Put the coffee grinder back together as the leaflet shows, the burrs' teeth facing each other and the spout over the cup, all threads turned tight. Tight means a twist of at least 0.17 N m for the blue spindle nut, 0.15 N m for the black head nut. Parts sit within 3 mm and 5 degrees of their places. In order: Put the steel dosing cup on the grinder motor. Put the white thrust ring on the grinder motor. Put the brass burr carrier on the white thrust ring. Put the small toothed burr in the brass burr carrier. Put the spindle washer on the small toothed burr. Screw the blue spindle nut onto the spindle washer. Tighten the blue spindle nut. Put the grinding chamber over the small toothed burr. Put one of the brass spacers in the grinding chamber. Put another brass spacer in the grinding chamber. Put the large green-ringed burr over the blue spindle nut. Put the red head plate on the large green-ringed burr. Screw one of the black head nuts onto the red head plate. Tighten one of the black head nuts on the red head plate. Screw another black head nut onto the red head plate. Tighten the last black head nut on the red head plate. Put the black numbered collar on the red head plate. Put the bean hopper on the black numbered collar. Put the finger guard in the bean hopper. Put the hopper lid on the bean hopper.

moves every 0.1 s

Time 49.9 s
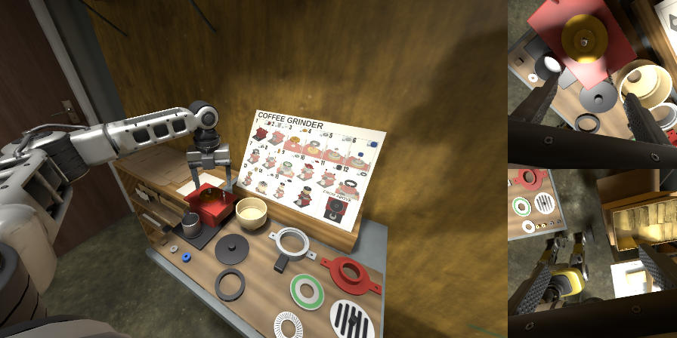C533 R590504247500600500586500449110e599483184 L468588361500600501599500513083e410540318

L532506454e503500502
L532511454499500499496
L531513454
L530515454499500500500
L530517455
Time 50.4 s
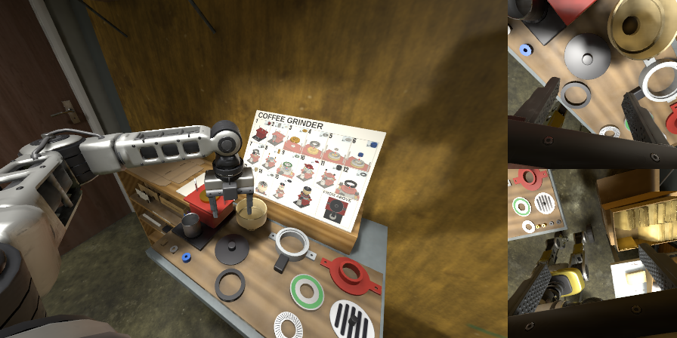C533 R590505247500600500586500449110e599484184 L485594336500600501599500513079e414542321

L530519456
L529520456
L529520457e530513510
L529521457
L529522458
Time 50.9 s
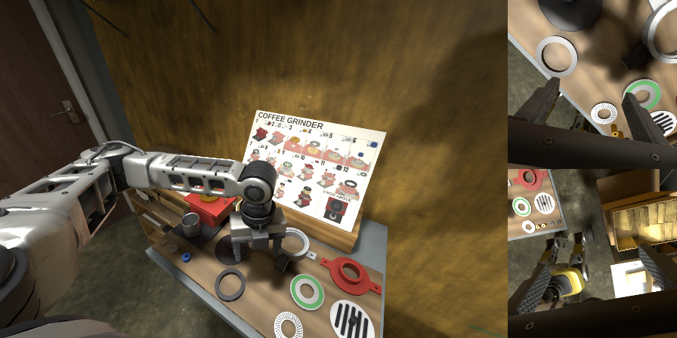C533 R591504247500600500586500449110e599484184 L501605312500600500599500513079e430550326

L528524458
L527524459
L524523464
L520520471
L514517479
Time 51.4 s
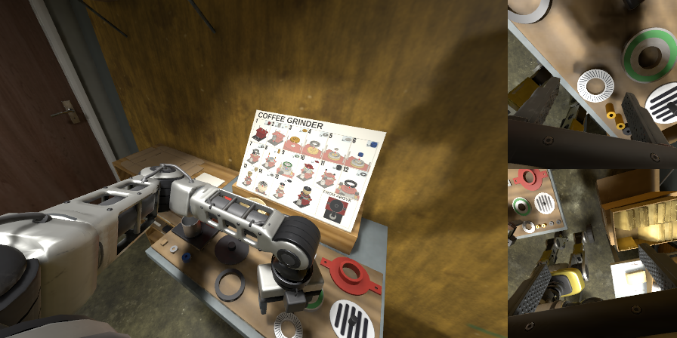C533 R590504247500600500586500449110e599484184 L514617292500600500599500513079e450562325

L509514486e513508497
L504508494
L501503499
hold
hold
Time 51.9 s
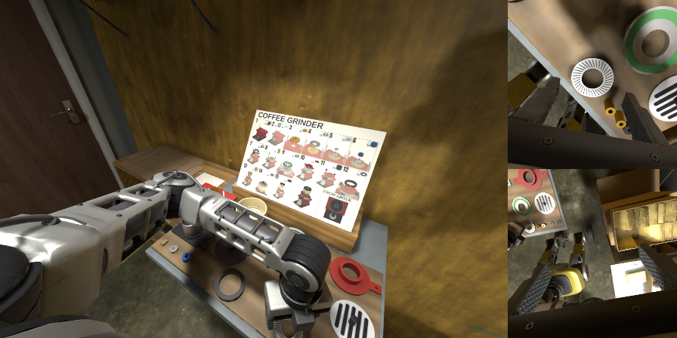C533 R590504247500600500586500449110e599484184 L517621288500600500599500513079e454564324

L500509500
L500518500
L500522500
L500520500
L500517499
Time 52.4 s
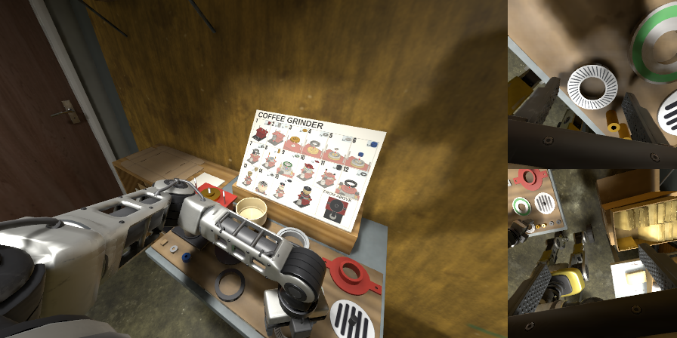C533 R590504247500600500586500449110e599484184 L517630288500600500599500513079e454568322

L500512500
L500507500
L500504500
hold
hold
hold
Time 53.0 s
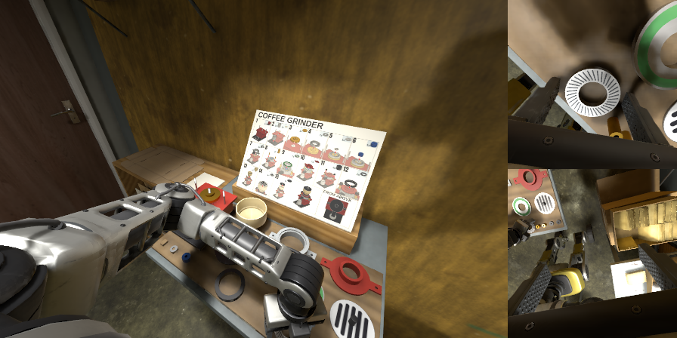C533 R590504247500600500586500449110e599484184 L517633288500600500599500513079e453570322

L500500501500500500460
L500500501500500500460
L500500500500500500460
L500500500500500500490
L500500500500500500490
L500500500500500500490
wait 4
L496492506
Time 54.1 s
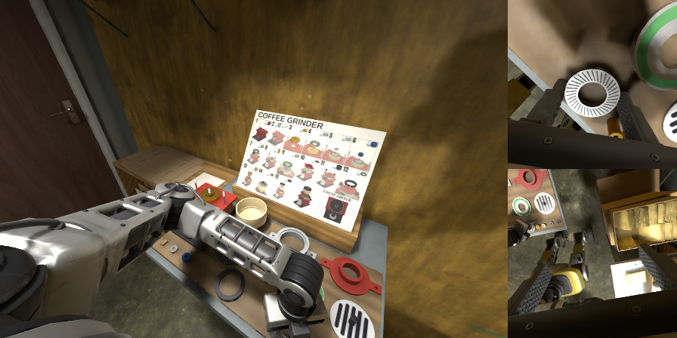C533 R591504247500600500586500449110e599484184 L517633288500600500599500513063e453570322

L491484513
L486477522e480480509
L481473528e473476509
L477471534e466474507
L474471538e463475503
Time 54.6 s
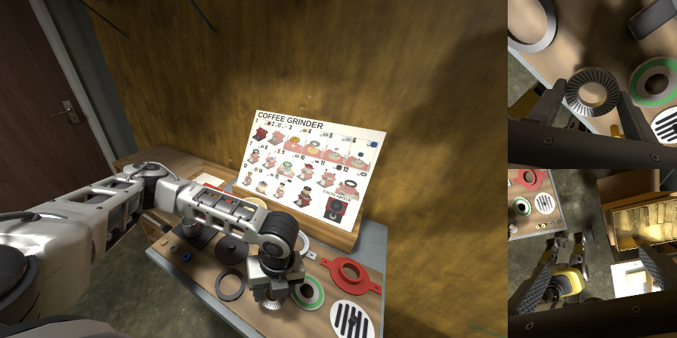C533 R590504247500600500586500449110e599484184 L507620303500600500599500513063e441560325

L474471540e464475500
L474472540e465474498
L473473540e467479494
L473473541e469482492
L472475541e472483491
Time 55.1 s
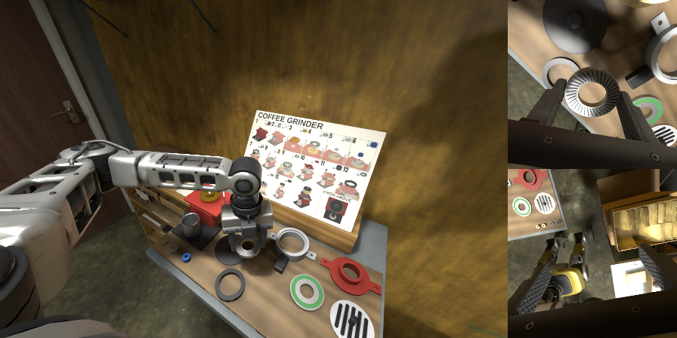C533 R590505247500600500586500449110e599484183 L492605325501600500599500513063e422547323

L472476542e475484491
L472477542e481485492
L472478542
L471480543
L471482543
